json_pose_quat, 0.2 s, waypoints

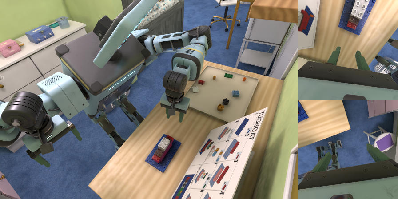R 301 -379 224, 0 0 -100, 0 -100 0, 110. L 468 30 107, 0 -1 -100, -97 -25 0, 48. Base. Camera 743 -357 718, -52 47 -71, 75 66 -11
{"right": {"position": [0.301, -0.379, 0.224], "rotation": [0.001, -1.000, 0.000, -0.001], "gripper": 0.110}, "left": {"position": [0.468, 0.030, 0.107], "rotation": [0.005, 0.792, -0.611, 0.003], "gripper": 0.048}, "base": [0.000, 0.000, 0.000]}

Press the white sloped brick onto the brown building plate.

{"right": {"rotation": [0.000, -1.000, 0.000, 0.000]}, "left": {"position": [0.454, 0.088, 0.098], "rotation": [0.002, 0.815, -0.579, -0.001]}}
